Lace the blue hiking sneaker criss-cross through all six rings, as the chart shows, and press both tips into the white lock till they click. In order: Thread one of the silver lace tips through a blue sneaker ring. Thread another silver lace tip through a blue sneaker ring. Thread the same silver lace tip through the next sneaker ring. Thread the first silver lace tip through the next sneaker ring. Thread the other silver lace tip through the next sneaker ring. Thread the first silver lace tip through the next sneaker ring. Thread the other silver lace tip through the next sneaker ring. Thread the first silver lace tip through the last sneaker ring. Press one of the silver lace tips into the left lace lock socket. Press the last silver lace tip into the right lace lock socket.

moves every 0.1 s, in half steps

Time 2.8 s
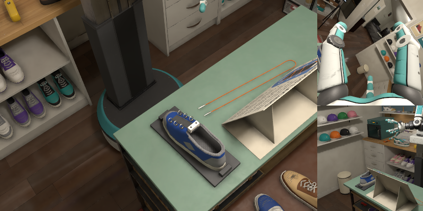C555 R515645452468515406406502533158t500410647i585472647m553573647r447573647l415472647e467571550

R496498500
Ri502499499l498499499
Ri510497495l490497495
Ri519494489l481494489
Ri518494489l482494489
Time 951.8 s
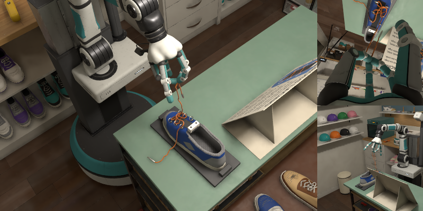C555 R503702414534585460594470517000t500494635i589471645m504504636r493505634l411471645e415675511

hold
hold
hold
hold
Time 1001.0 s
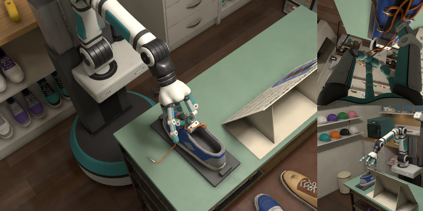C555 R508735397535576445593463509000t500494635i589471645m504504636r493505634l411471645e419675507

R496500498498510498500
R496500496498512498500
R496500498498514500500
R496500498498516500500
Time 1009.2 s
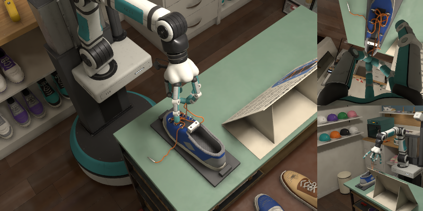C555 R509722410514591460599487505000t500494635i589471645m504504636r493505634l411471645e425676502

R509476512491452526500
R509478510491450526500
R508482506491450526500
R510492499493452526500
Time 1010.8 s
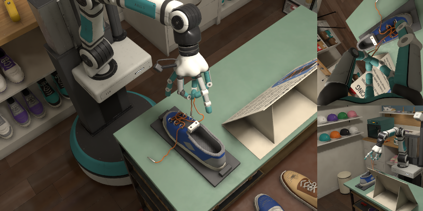C555 R514718411507590458573524564000t500494635i589471645m504504636r493504634l411471645e430678499

hold
R498500500
R500504500
R502506500
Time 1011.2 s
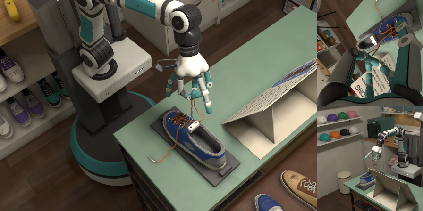C555 R514719411507590458573524564000t500494635i589471645m504504636r493504634l411471645e430678499

R502508500
R498510500
R496510500
R496508500
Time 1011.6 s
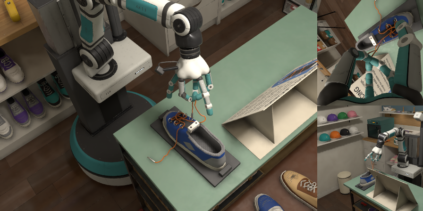C555 R515721411507590458573524564000t500494635i589471645m504504636r493504634l411471645e431678499

R496508502
R496508502
R498506500
hold
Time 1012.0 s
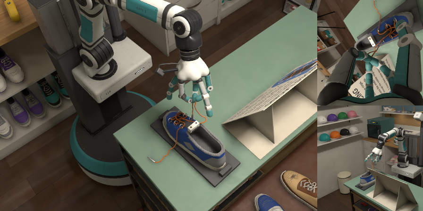C555 R515723411507590458573524564000t500494635i589471645m504504636r493504634l411471645e430678499

R496500500
hold
hold
hold
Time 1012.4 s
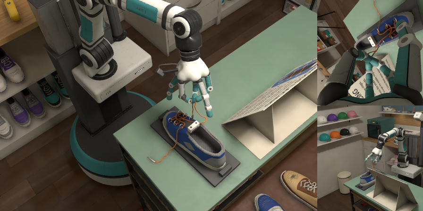C555 R515724411507590458573524564000t500494635i589471645m504504636r493504634l411471645e430678499

R498498500
hold
hold
R496498500
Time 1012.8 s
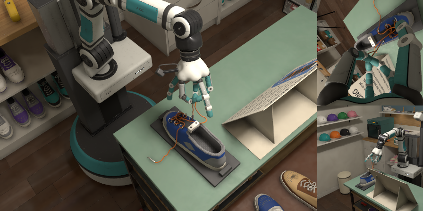C555 R515724411507590458573524564000t500494635i589471645m504504636r493504634l411471645e430678499

hold
R496500502
R494500502
R494500502
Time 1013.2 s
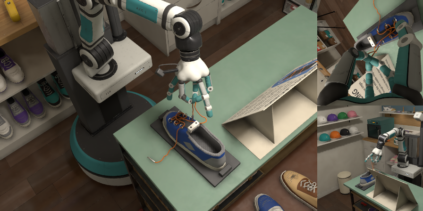C555 R515724411507590458573524564000t500494635i589471645m504504636r493504634l411471645e430678500

R496502500
R496504500
R496504500
R496502500
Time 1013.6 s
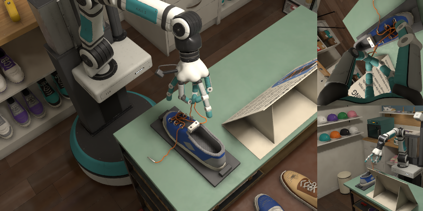C555 R515725411507590458573524564000t500494635i589471645m504504636r493504634l411471645e430677500

R496502500
hold
R498500500
hold
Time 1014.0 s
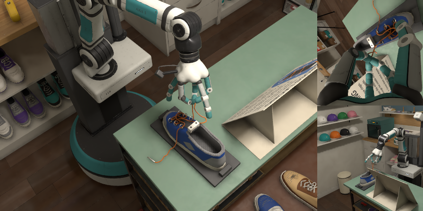C555 R514726411507590458573524564000t500494635i589471645m504504636r493504634l411471645e430677500

hold
hold
hold
hold
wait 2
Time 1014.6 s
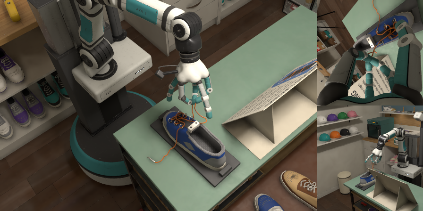C555 R515726411507590458573524564000t500494635i589471645m504504636r493504634l411471645e430677500

R496496500
R494494500
R494492500
R494490500
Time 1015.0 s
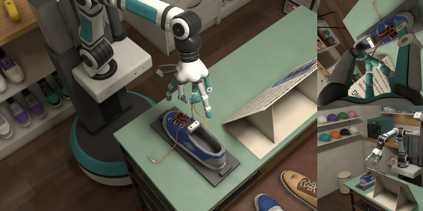C555 R514725411507590458573524564000t500494635i589471645m504504636r493504634l411471645e430677500

R494492500
R494494500
hold
hold
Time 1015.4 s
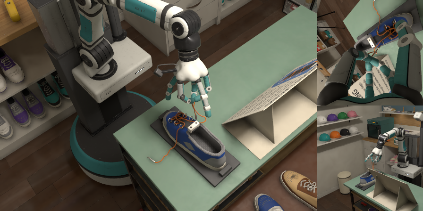C555 R514724411507590458573524564000t500494635i589471645m504504636r493504634l411471645e429677500

R496498500
hold
hold
hold
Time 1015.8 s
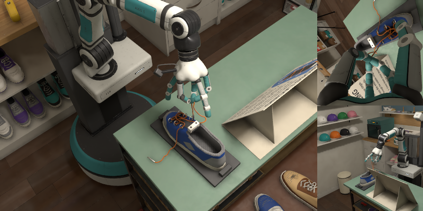C555 R514724411507590458573524564000t500494635i589471645m504504636r493504634l411471645e429677500

hold
hold
hold
hold
